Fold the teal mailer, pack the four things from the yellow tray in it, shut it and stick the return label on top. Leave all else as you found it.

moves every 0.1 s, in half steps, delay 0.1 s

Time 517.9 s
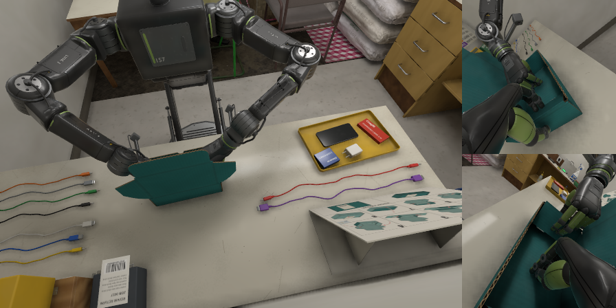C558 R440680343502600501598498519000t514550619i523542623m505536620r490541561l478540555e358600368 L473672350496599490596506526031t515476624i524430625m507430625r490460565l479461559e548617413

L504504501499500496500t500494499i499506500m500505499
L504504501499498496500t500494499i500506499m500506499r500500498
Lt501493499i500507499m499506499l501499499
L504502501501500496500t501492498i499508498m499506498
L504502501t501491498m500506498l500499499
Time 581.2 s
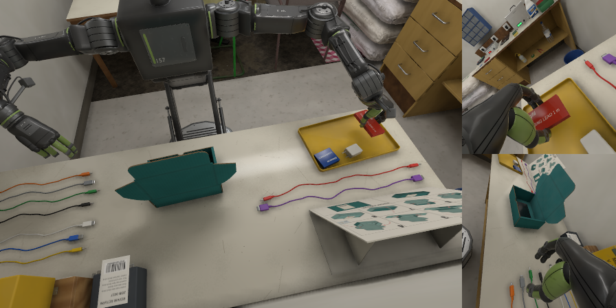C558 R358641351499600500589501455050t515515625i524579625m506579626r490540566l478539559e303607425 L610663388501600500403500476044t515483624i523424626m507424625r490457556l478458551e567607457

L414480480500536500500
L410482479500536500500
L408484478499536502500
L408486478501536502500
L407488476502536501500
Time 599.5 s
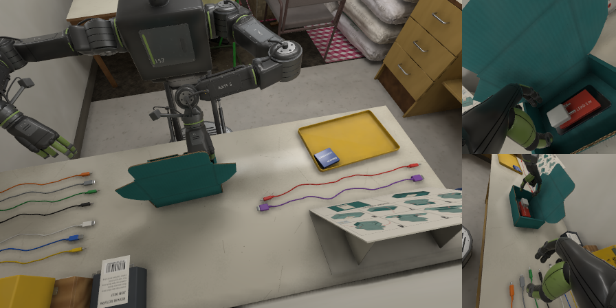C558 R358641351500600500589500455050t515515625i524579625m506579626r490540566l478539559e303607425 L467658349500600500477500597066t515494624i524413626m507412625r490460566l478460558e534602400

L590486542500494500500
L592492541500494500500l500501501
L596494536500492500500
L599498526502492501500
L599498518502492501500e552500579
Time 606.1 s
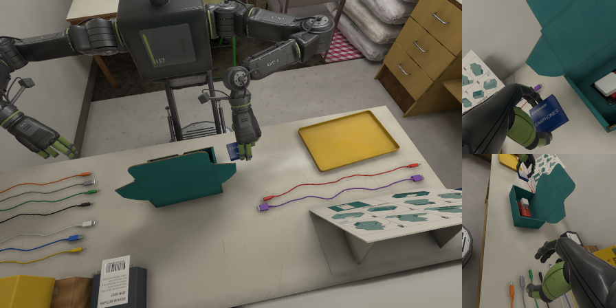C558 R358641351499600500589501455050t515515625i524579625m506579626r490540566l478539559e303607425 L492655357500600500475500597054t515488624i524418625m507419625r490457556l478458551e553601419

L401498476499502502500
L399498475e425494420
L401500474500502500500e416496424
L402500470e413498432
L403502468e414498442
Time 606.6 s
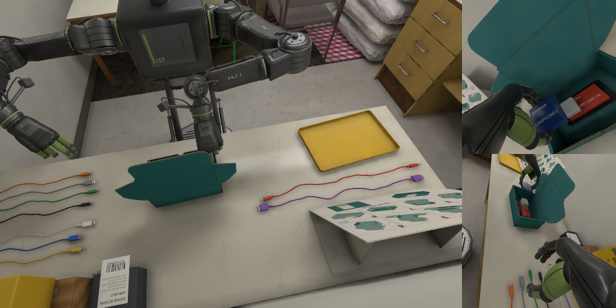C558 R358641351499600500589501455050t515515625i524579625m506579626r490540566l478539559e303607425 L464656349500600501477499597054t515488624i524418625m507419625r490457556l478458551e531600398

L405504467498502501500
L414516467
L425528470
L448554479
L470570487e461540485
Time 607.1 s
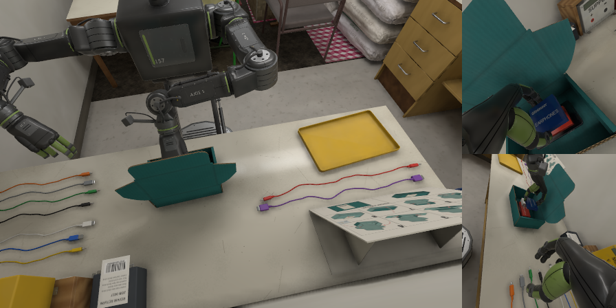C558 R357641351500600500589501455050t515515625i524579625m506579626r490540566l478539559e303607425 L442663341500600500477500597054t515488624i524418625m507419625r490457556l478458551e510605388

L489562495e481530495
L500540500
L501524502
L501512502500500500500
L501504502
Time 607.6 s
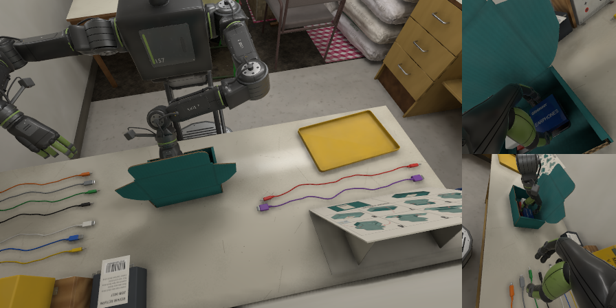C558 R358641351499600500589501455050t515515625i524579625m506579626r490540566l478539559e303607425 L440675340500600500477500597054t515488624i524418625m507419625r490457556l478458551e507611387

hold
hold
R504496501498500499500 Lt500491499i499504500m500504499
R506496502496500499500 Lt500501500i500501500m500501500
R510496503494498498500 Lt500502500i500498500m500498500
R510496503494498498500 Lt500504500i500496500m500496500
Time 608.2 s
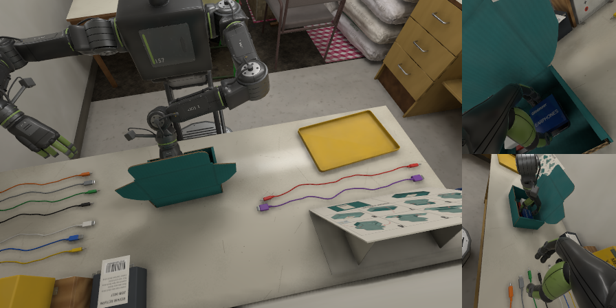C558 R359641351500600498590499455050t515515625i524579625m506579626r490540566l478539559e303607426 L440675340500600500478500597057t515490624i524417625m507418625r490457556l478458551e507611387

R512494501494498498500 L501498502t500504500i500494500m500494500r500501502l500501501
R516494501494496498500 L501490502r500503503l501503503
R519492499494494498500 L505458504i500498500m500498500r500502506l501502505
R519492499495494496500 L510426507t500495500i500505500m500505500r500501509l501501508
R521490500495494496500 L529416521r500500507l500500506
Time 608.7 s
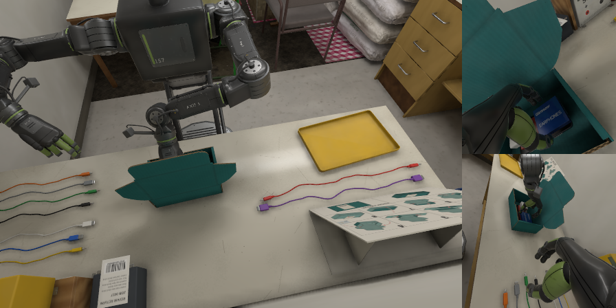C558 R363640350503600493591495459050t515515625i524579625m506579626r490540566l478539559e303607425 L441666340500600500478500597065t515493624i524413625m507413625r490460562l479461556e509607387

R523490498494494498500 L548422535500502500500i500505500m500505500e552448521
R528490497494494498500 L561434540499508498500t500496500i500505500m500505500e567456529
R530490496494494498500 L567446542499516496500t500499500i500501500m500501500e575466538
R531488494492492498500 L568456540497526495500t501493500i499503500m500503500r500500499l500500499
R528490496492492498500 L564464539495532495500t500498500r500501500l501500500
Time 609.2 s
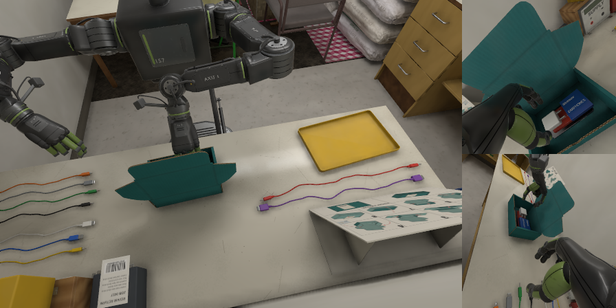C558 R370638348505599487594491466050t515515625i524579625m506579626r490540566l478539559e304604422 L457650350502600498489502599052t515487624i524419625m507419625r490460566l478461560e528596396

R526488497494492498500 L559468535493534494500t501492499i500505499m500505499r500500499l500500499
R526490497495492496500 L553474532493534494500t500501500i500501500m500501500r500500501l500500501
R524490494495494496500 L548478528493534494500m500499500
R524490496494494498500 L542480527493534494500
R524490496494492498500 L539482524493534496500
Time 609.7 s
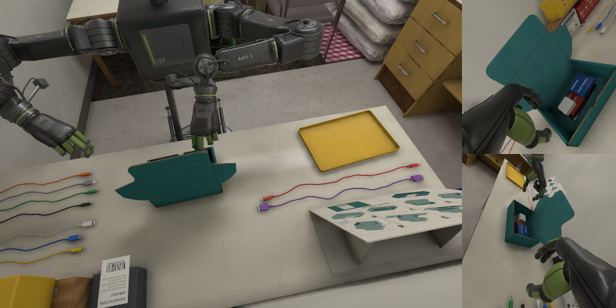C558 R377635346508598483595487473050t515515625i524579625m506579626r490540566l478539559e305601418 L471643358506599489522509597048t515485624i523421625m507421625r490460566l478461560e547596412

R524490496494492498500 L538482521493536496500e548500564
R524490494494494498500 L534482520493536496500
R526490495497494497500 L530482519492534498500
R526488495495492496500 L527482516492534498500
R528488496494492498500t500496500i500505500m500504500 L521478512492536498500t500505500i500496500m500496500
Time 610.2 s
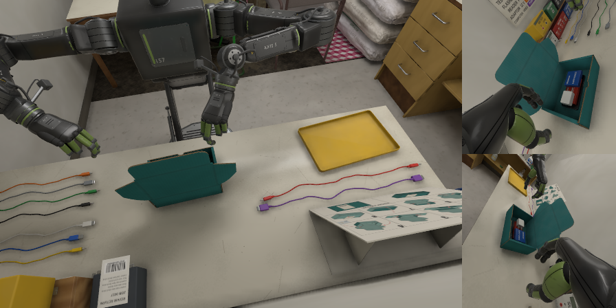C558 R384633344511597479597484480050t515515625i524579625m506579626r490540566l478539559e307597414 L480639362504598480553515583049t515485624i523421625m507421625r490460566l478461560e558597429

R531488494495490496500 L514476508490534497500
R534486489493490496500 L507474504490534499500
R541484487493488496500i500501500 L503472497490534499500
R548482485493484496500 L503470488490534497500
R554478480491482495500 L504472478490534497500
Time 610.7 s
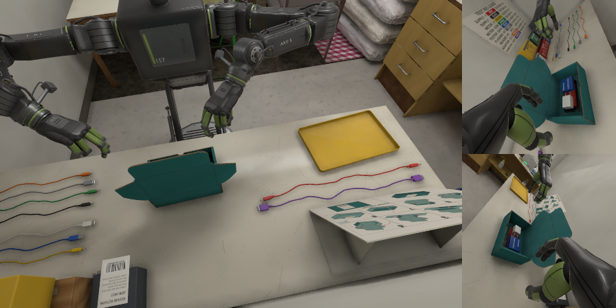C558 R394629340517595475598481493058t515511625i524583625m506583626r490540566l478539559e312593406 L482631361498596471577520560057t515490624i523417625m507417625r490460566l478461560e561598435

R557476475491480495500 L502472471488536499500
R561476474491478493500 L502472463487534501500e490498478
R564474472491478493500 L502470457487532501500
R566472471491476493500e553482446 L499470452487532501500
R564472472491476493500 L497474451489530501500
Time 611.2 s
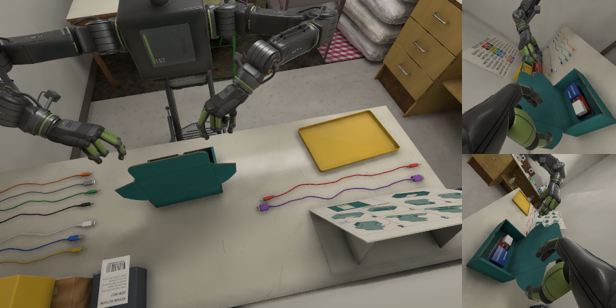C558 R412623332528592472596476515058t515511625i524583625m506583626r490540566l478539559e324587392 L481624349487592463592525530057t515490624i523417625m507417625r490460566l478461560e558599428

R540482484 L499484468492520500500
R511494497499496498500
R499496504
hold
hold
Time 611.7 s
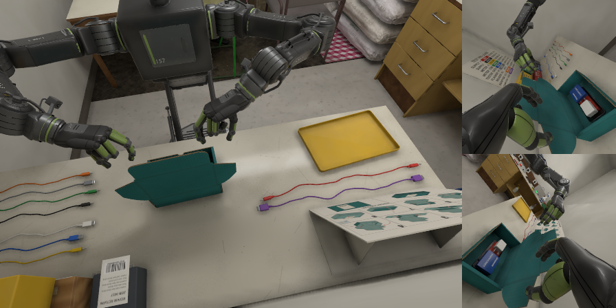C558 R417621330532591472594474522058t515511625i524583625m506583626r490540566l478539559e328587388 L481622345484591461594526521057t515490624i523417625m507417625r490460566l478461560e556600424

hold
R501500498 L502500501
R498498499 L504500501
hold
hold
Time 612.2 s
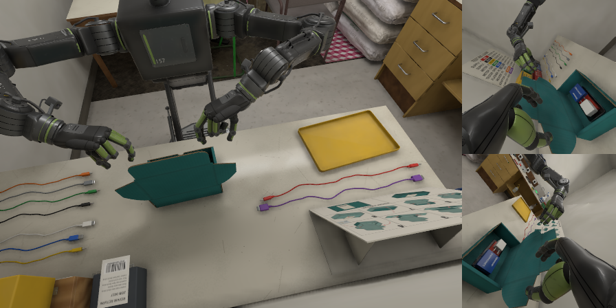C558 R417621329532591472594474522058t515511625i524583625m506583626r490540566l478539559e328587388 L482622345484591461594526521057t515490624i523417625m507417625r490460566l478461560e556600425

R499498502
hold
R502498494501494498500t500497500i500502500m500502500 L502498494499506502500
R505498481499482496500 L505498483498518506500
R510502472500472492500m500502500 L508500473497528510500
R511502468501470490500 L507500467497532510500
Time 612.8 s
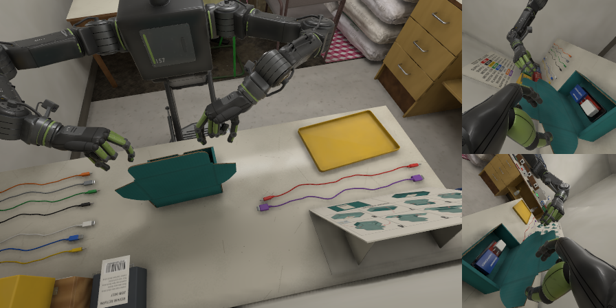C558 R418620326536590475591472531062t515508625i524585625m506585626r490540566l478539559e332590383 L482622342478590462595529513057t515490624i523417625m507417625r490460566l478461560e554603421

R511500468503470490500 L505500466495532509500
R511498470502470492500 L504498470496530507500
R511498474500470494500 L506498473496528507500
R513500477500472494500 L503500474496528505500
R511510482499478496500 L502512480497522503500
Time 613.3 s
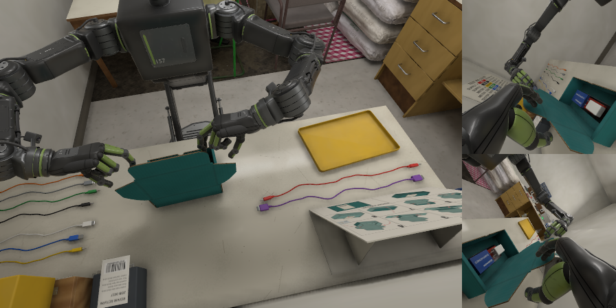C558 R421621318549586489576464555062t515508625i524585625m506585625r490540566l478539559e350595372 L483622333460586468592536484057t515490624i523417625m507417625r490460566l478461560e544608408

R511526491497486497500 L500526485498514501500e474506474
R507546496496492501500 L498546493497510497500e485512487
R504564499495496503500 L494562498495506495500e493524496
R502560507496504505500t500503500i500498500m500498500 L495558505499496496500t500496500i500501500m500501500l501500499
R495532517502518507500t501515499i500492500m500492499r500500498l500500499 L496532513505482495500t500490500i500504500m500504500r500500498l501500498
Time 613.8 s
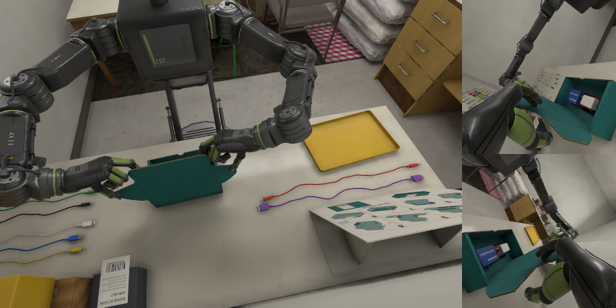C558 R424633315551586492569465563063t515508625i524585625m506586625r490540566l478539559e354601369 L482634330458586471590535473057t515490624i523417625m507417625r490460566l478461560e542613406

R492506523507528506500t502524497i499488499m500488498r500500497l501500497 L494508521509472496500t501485498i500507499m500506499r500500497l501500497
R493498525509532507500t503534492i499482498m499481496r500500497 L493496523511466499500t501483497i500509499m500509498
R496496520511534505500t502522495i499487498m499485497r500500497l501501497 L495496519512466501500t500504500i501500500m500501500r500500502l500500501
R502496515514536502500t502507499i500496500m499492499r500500497l501501498 L492496512513466504500t500509501i500497501r500500502
R505496512515536500500i500498500m499493500l500500498 L491496510513466506500t501511502m499497502e519482522
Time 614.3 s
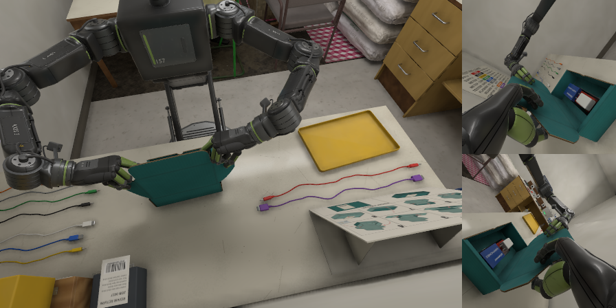C558 R423635320542590486585465539020t514534621i523566623m507571623r490540562l479540556e340598376 L481637334467589469594535502041t513480624i524424625m507423624r490460565l479461558e550612415

R505496512515534500500t501499501i501499501m500496501r500500497l500500498 L490498507513466506500t503507501r500500501
R505494512513534498500t502498501i501499501m500498501l500500498e476482518 L490498507512466508500m499497502
R507496512513534498500t502497501i500501501m500500501r500501498l500501498 L490498506512464510500t505502500m499497501
R509498511514534496500t503497501i500502501 L489498503509464511500m499496501
R511498512512534493500i500502500m500502500r500501500l500500501 L485498502509466513500t506499500
